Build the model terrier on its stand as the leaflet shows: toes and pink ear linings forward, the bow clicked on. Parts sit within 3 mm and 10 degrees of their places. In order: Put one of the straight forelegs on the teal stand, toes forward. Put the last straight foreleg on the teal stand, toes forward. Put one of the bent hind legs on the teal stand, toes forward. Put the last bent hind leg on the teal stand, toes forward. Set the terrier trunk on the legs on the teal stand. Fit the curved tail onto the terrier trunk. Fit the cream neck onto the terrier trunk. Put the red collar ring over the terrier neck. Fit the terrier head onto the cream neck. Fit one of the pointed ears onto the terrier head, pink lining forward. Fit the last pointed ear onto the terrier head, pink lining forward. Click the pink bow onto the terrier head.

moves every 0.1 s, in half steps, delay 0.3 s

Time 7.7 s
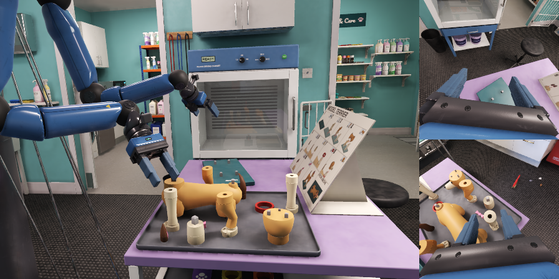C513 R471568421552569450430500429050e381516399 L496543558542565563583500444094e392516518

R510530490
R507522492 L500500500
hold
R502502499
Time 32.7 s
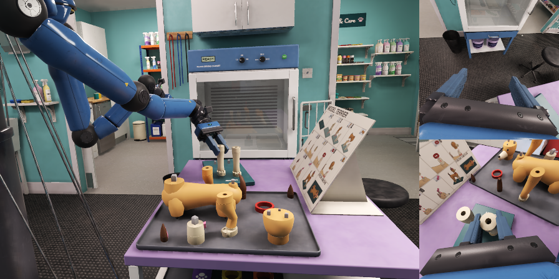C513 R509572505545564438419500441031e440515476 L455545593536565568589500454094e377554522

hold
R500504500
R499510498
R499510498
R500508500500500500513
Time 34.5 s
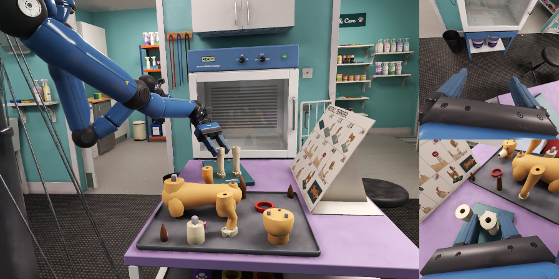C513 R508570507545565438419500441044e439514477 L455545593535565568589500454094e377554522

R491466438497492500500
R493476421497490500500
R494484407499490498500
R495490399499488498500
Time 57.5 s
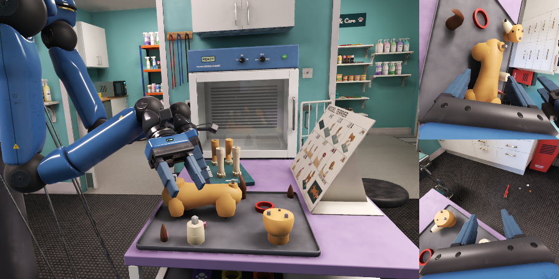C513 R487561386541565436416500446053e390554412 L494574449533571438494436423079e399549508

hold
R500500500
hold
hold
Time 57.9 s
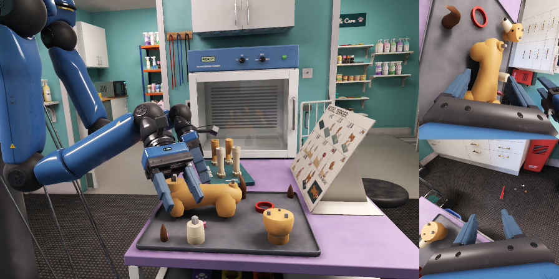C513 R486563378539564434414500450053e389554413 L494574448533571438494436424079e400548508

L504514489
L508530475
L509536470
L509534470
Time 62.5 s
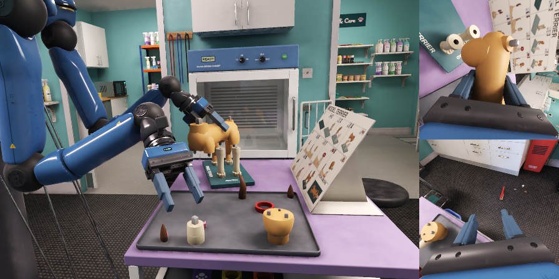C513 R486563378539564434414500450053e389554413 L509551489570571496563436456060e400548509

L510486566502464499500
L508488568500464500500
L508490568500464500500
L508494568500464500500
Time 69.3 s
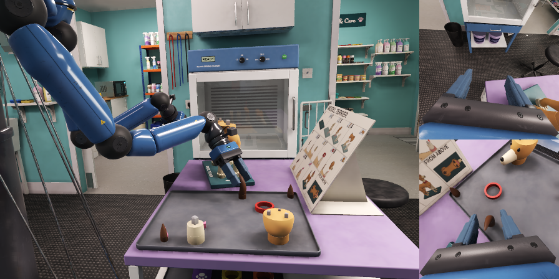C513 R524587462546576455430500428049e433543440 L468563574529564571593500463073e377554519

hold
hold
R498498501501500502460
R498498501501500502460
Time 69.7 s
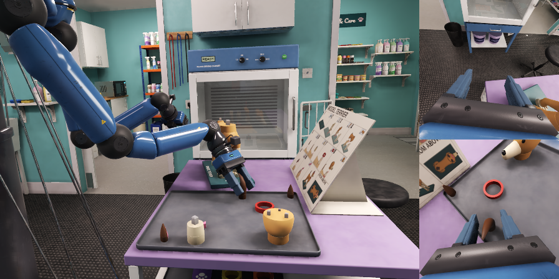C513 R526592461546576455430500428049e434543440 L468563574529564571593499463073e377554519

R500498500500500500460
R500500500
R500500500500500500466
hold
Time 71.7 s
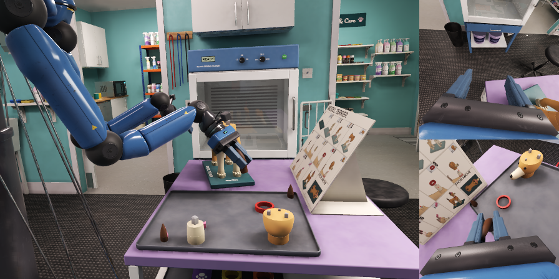C513 R527568463569564466440523423021e424548434 L468563574529564571593499463073e377554519

R502460522496480467500
R502460522496478467500
R500462526496478470500
R500462528495478471500
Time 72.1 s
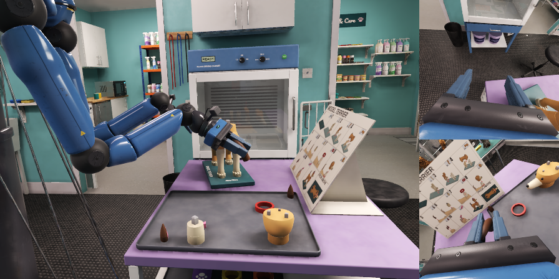C513 R528559468586545477459535416021e417551430 L468563574529564571593499463073e377554519

R498460530493476469500
R497462531493476469500
R496464534493476472500
R498464535491474473500
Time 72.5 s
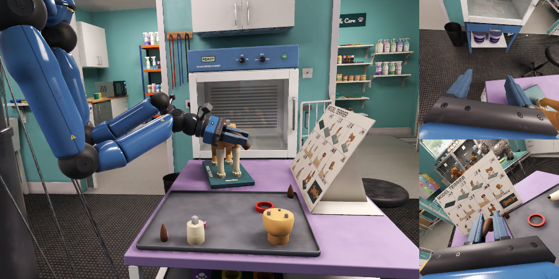C513 R528552472596525489479539410021e413552427 L468563574529564571593499463073e377554519

R496464537490474475500
R494466538490472475500
R493468539490472475500
R493470542488472476500
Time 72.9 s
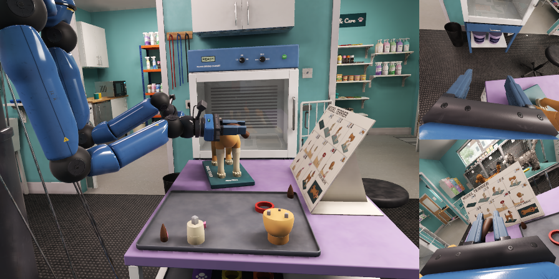C513 R527542481600501509508534406021e409553423 L468563574529564571593499463073e377554519

R491470543487472477500
R491470543485472478500
R491472543487472480500
R491476546485472481500
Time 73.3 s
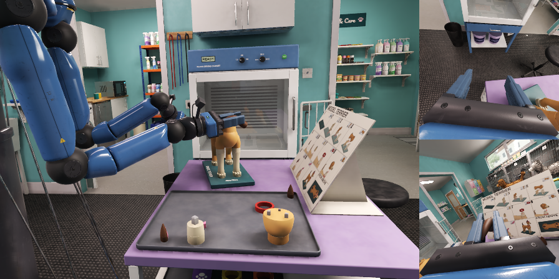C513 R526536490594485531533522408021e409553422 L468563574529564571593499463073e377554519

R489478547483472483500
R488478546482472484500
R488480546481470482500
R488484546480470485500
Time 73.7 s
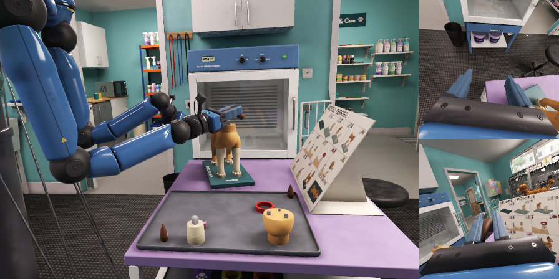C513 R524530500582477552554505416021e412553423 L468563574529564571593499463073e377554519

R488484546479472486500
R488486546477474488500
R488488546476472489500
R488492546474472490500
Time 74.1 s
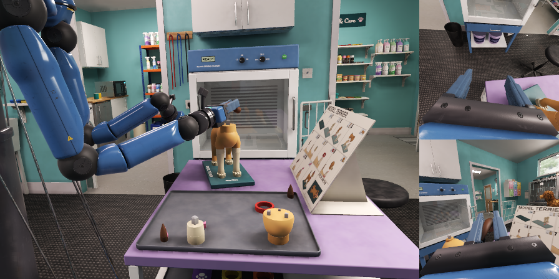C513 R522526509568476569569488429021e415552425 L468563574529564571593499463073e377554519

R488492543475474492500
R488494543475474492500
R488496543474474493500
R488496543472476494500
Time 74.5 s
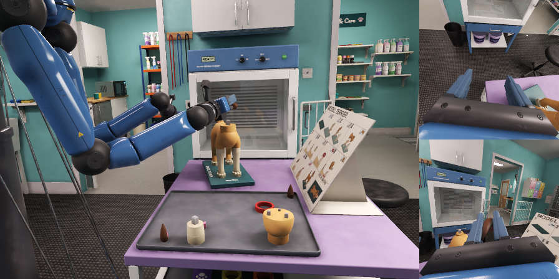C513 R519524521548487587581468451021e425549430 L468563574529564571593499463073e377554519

R487498541471476495500
R489500540469476497500
R490502539469478497500
R489504537469480499500
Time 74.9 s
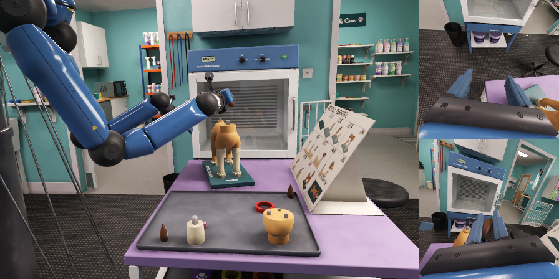C513 R516523530530504595586456474021e434544436 L468563574529564571593499463073e377554519

R488506536467480501500
R489506534467480504500
R489508532468482505500
R488512530467484506500
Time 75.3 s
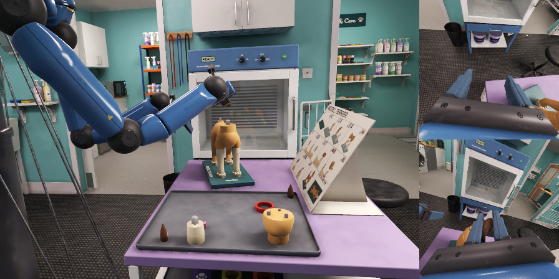C513 R514524538516523596588452497021e442539441 L468563574529564571593499463073e377554519

R490512529466484509500
R492514525468486511500
R492518525467488514500
R492522522468490518500
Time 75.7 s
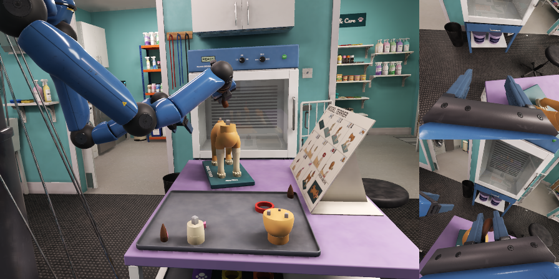C513 R512526546500550587588459523021e452525453 L468563574529564571593499463073e377554519

R491522518469490519500
R492522512474492519500
R494518505480496516500
R494512499486498514500
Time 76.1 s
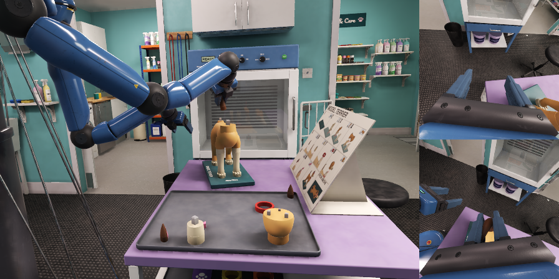C513 R510531551485568572589478540021e459511462 L468563574529564571593499463073e377554519

R496506498490500510500
R499506498492500509500
R499506498493500508500
R500502500495500504500
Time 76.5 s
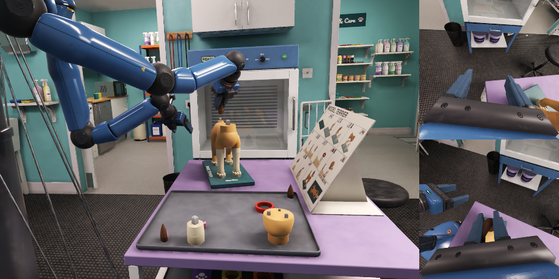C513 R509534552474575561589495545021e463501466 L468563574529564571593499463073e377554519

hold
hold
hold
R497508500
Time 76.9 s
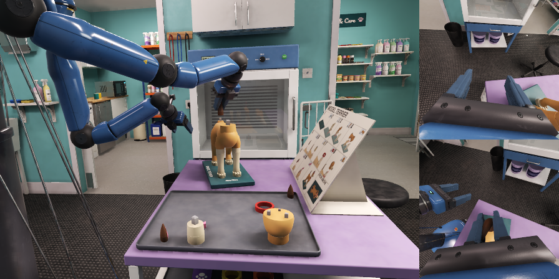C513 R508536552471576558589501545021e464497467 L468563574529564571593499463073e377554519

R497518500
R498522501501498502500
R500520500
hold
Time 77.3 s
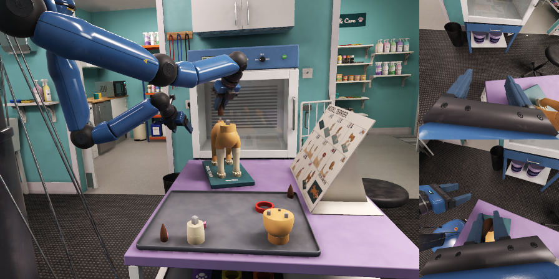C513 R508537552471576557589501545021e464497467 L468563574529564571593499463073e377554519

R499504498
hold
hold
R500498500
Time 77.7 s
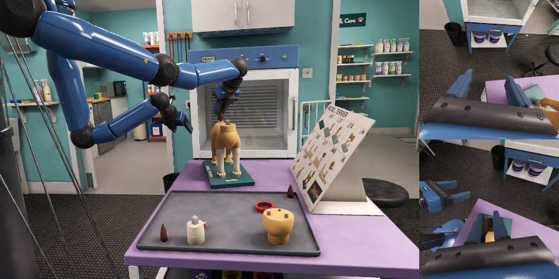C513 R508540552470576558589501545021e464497467 L468563574529564571593499463073e377554519

hold
R500500500
R498504501
R498506501
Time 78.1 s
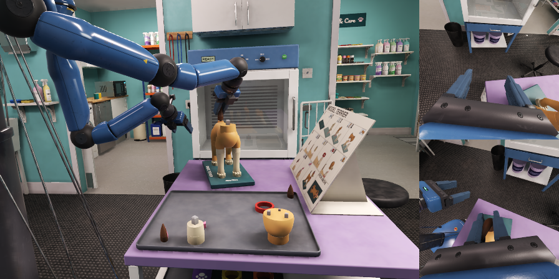C513 R508540552470576558589501545021e464497467 L468563574529564571593499463073e377554519

R500506500
R500504500500500500522
hold
hold
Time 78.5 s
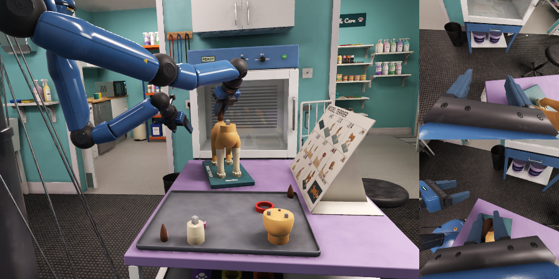C513 R508542552470576558589501546021e464496468 L468563574529564571593499463073e377554519

hold
hold
hold
hold
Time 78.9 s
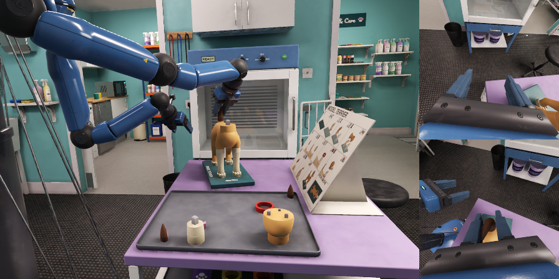C513 R508542552470576557589501546043e464496468 L468563574529564571593499463073e377554519

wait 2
R504478489
R511456478
R514446473
R513446474502500499500
R511458478507502489500
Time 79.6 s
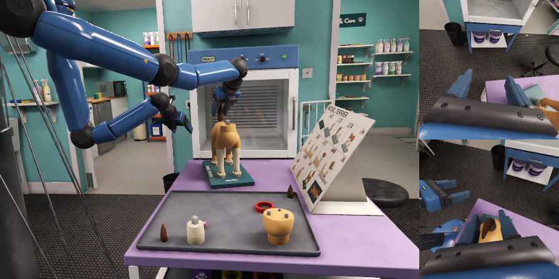C513 R509539551470576558589501545043e464498466 L468563574529564571593499463073e377554519

R506474479515504480500
R500488472522504477500
R497498464525506477500
R495504458528508477500
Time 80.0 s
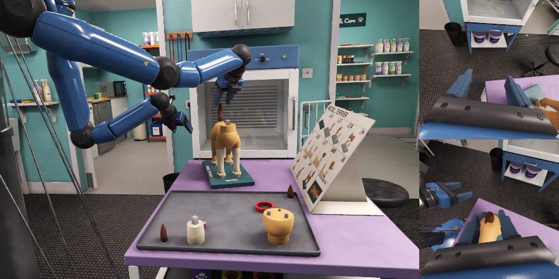C513 R512529545475575561589494544043e463505462 L468563574529564571593499463073e377554519

R490508456529510479500
R490508456530512483500
R489508458533512486500
R492506458532512489500
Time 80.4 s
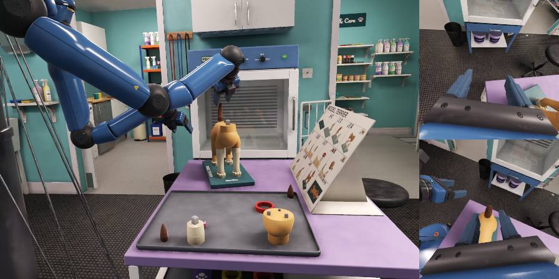C513 R511528539489567574589473538043e457521454 L468563574529564571593499463073e377554519

R490506459532514492500
R492508458533516494500
R490510456532518495500
R491510453532520498500
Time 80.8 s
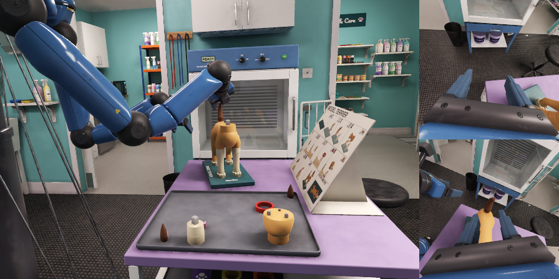C513 R509530528505545589587455518043e442540438 L468563574529564571593499463073e377554519

R490510452532522498500
R490510452530522499500
R491510451530524502500
R493512449527526504500
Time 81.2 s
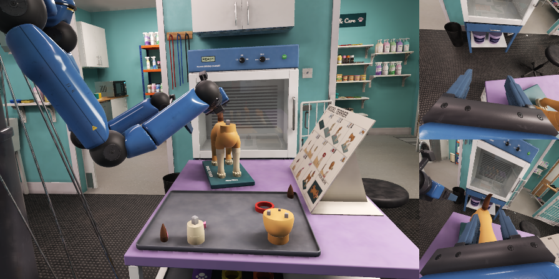C513 R507532518520522595587451494043e426549427 L468563574529564571593499463073e377554519

R491514448525526506500
R490514446525526506500
R490516446523528507500
R490518443521530506500
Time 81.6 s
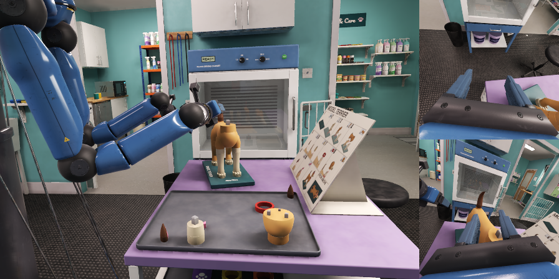C513 R505534508535505593584455471043e414553421 L468563574529564571593499463073e377554519

R490518443519530508500
R490518443520530509500
R489520442519530511511
R489520439514532512500
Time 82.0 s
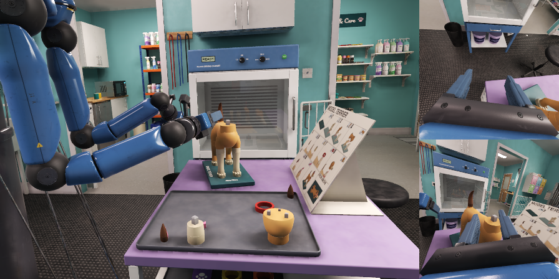C513 R503538494557490582576468443043e395554412 L468563574529564571593499463073e377554519

R489522439513532513500
R488522438511532514500
R488524438511532514500
R488524438510532515500
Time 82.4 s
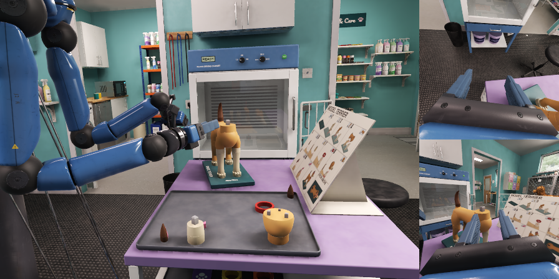C513 R501542482573487567564481426043e386553407 L468563574529564571593499463073e377554519

R488526438509532518500
R487526436506532521500
R487528436504532520500
R485528437504530520500
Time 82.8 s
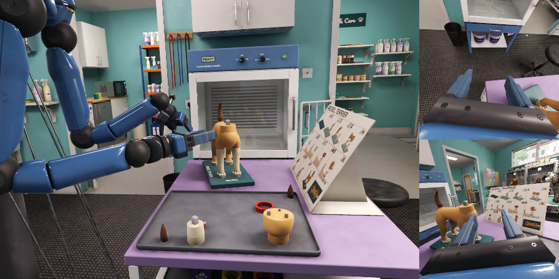C513 R498548468588491546546494411054e377551401 L468563574529564571593499463073e377554519

R487528439503530523500
R485528440503530523500
R485530440503528523500
R486528442502528524500
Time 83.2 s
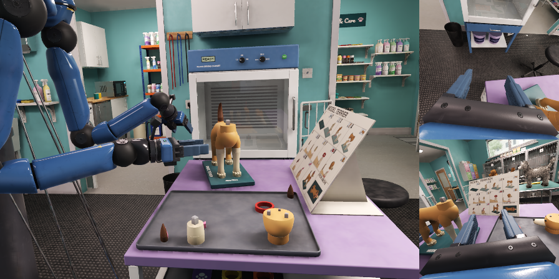C513 R494555453598506521521504402054e371548394 L468563574529564571593499463073e377554519

R485528443502528524500
R483528447503528526500
R483526447503528526500
R484526449502528524500
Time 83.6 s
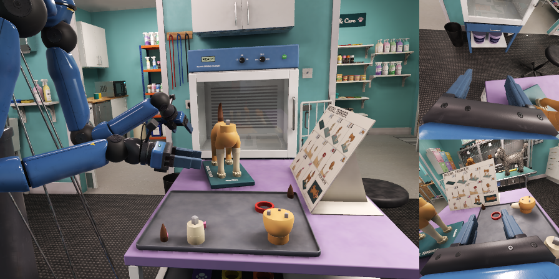C513 R491561440597524500499507400054e369547392 L468563574529564571593499463073e377554519

R484526449503528526500
R484526449503528526500
R483528450503528526500
R483528447504528525500
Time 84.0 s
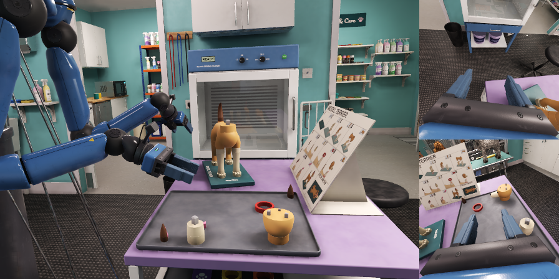C513 R488567429590540484479507402054e369547393 L468563574529564571593499463073e377554519

R483530444503526523500
R485528450501522517500
R490524462499516511500
R494514479499510506500
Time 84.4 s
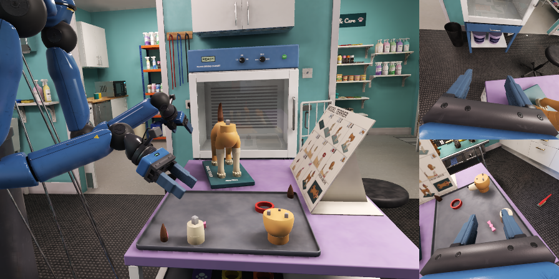C513 R484573418575557468458504409054e370549398 L468563574529564571593499463073e377554519

R498504494
hold
hold
R509520495
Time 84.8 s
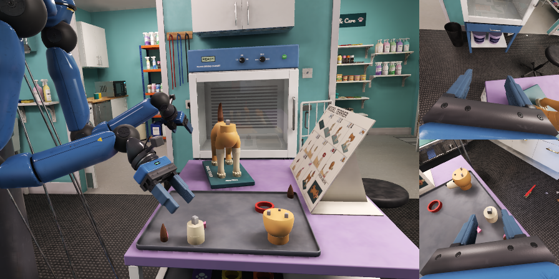C513 R481578410565564459447500415054e371549401 L468563574529564571593499463073e377554519

R518540488
R522546485
R523546487
R521544488
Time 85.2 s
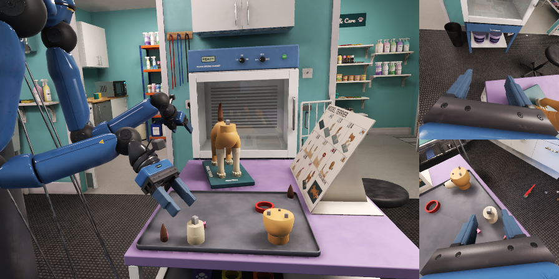C513 R483582408565564459447500415054e371550403 L468563574529564571593499463073e377554519

R518540488
R515532490
R511522494
R505510496
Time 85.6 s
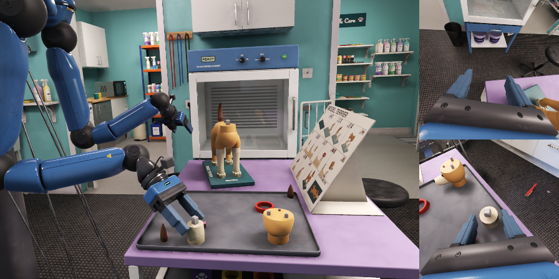C513 R488591406565564459447500415054e373550405 L468563574529564571593499463073e377554519

R502502499
R500500500
R500500500500500500460
R500500500500500500460
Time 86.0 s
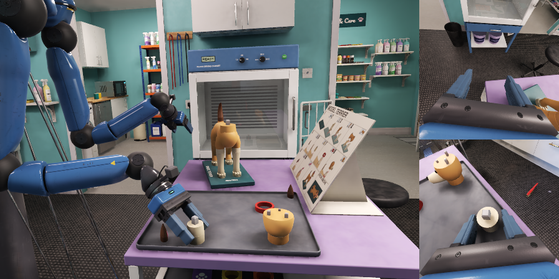C513 R490595404565564459447500415054e375551407 L468563574529564571593499463073e377554519

R500500500500500500460
hold
R500498500500500500460
R500498500500500500490
R500500500500500500490
R498500501500500500490
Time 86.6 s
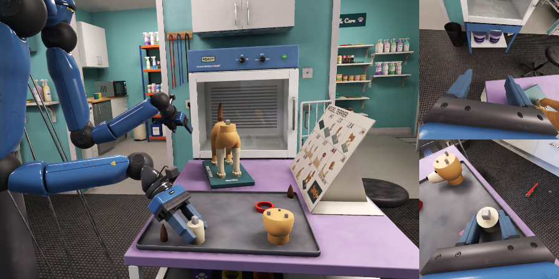C513 R490595404565564459447500415041e375551407 L468563574529564571593499463073e377554519

hold
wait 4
R501474502
R503448507500498500500
R508436532500494500500
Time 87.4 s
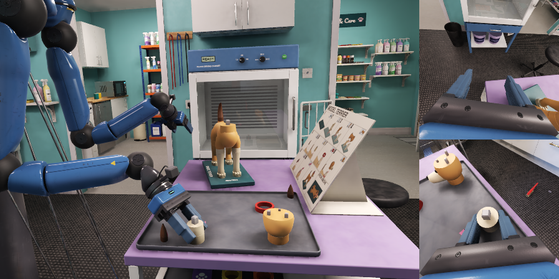C513 R490595405565564459447500415041e375551407 L468563574529564571593499463073e377554519

R516432559500490500500
R522430575500486500500
R525434582500480500500
R527436584500476500500
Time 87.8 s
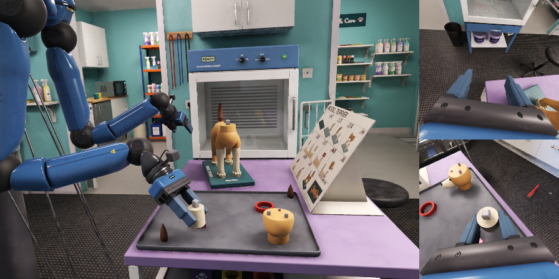C513 R491584410566564461449500414041e376551406 L468563574529564571593499463073e377554519

R525438585500476500500
R525440588500476500500
R525442588500474500500
R525444588500474500500
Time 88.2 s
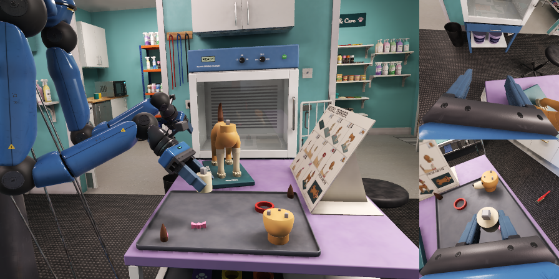C513 R497568430572564473465500406041e388554408 L468563574529564571593500463073e377554519

R523444589502476499500
R524444591503476500500
R524446591501476502500
R524448591500476500500
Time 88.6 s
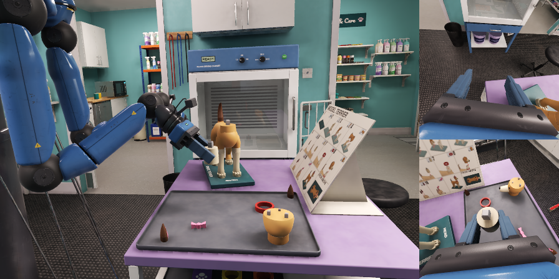C513 R502557447575564485481499402041e397554413 L468563574529564571593499463073e377554519

R524448591500474500500
R524450594500474500500
R524452594500476500500
R524454596502476499500
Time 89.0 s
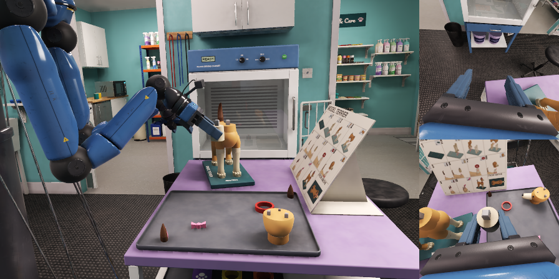C513 R508544470576564501502500400041e413552427 L468563574529564571593499463073e377554519

R524460596502476499500
R524470596500478500500
R523480592500480500500
R515502570502486499500
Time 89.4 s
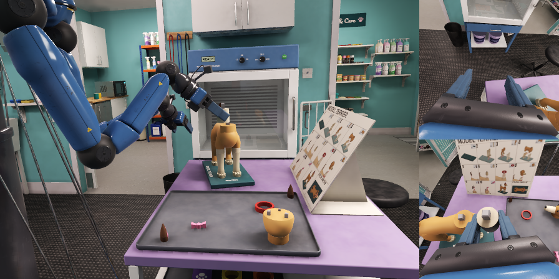C513 R513534491575564515520500402041e424547439 L468563574529564571593499463073e377554519

R510520541
R503518516
R500506503501498502500
hold
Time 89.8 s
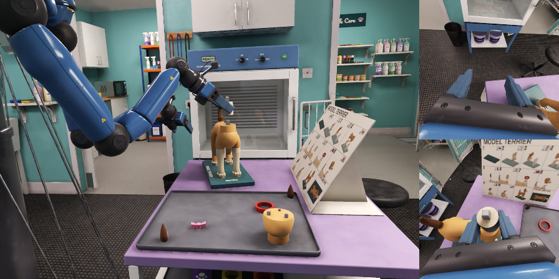C513 R517534507573564523530499405041e429543446 L468563574529564571593499463073e377554519

R499500498500500500500
R500500500
R500500500
R499508498
